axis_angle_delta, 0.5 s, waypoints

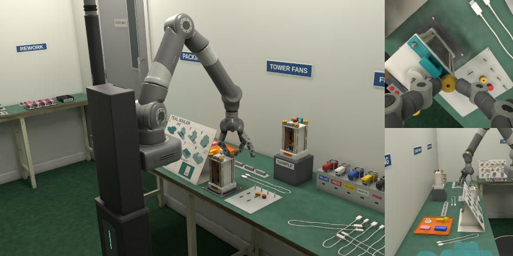R 501 -17 198, 0 0 -100, 75 -66 0, 17, tips 0 -22 176, 30 98 175, 0 18 178, -30 95 176. Base. Camera -709 -1259 881, 59 75 -31, 78 -63 -4

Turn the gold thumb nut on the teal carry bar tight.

position: -0.1 0.0 0.0; rotation: 0.00 0.00 1.00 43.7; gripper: 2.4; thumb: 0.0 -0.4 0.0; index: 0.0 0.1 0.0; middle: 0.0 0.2 0.0; ring: 0.0 0.1 0.0
base: 0.0 0.0 0.0
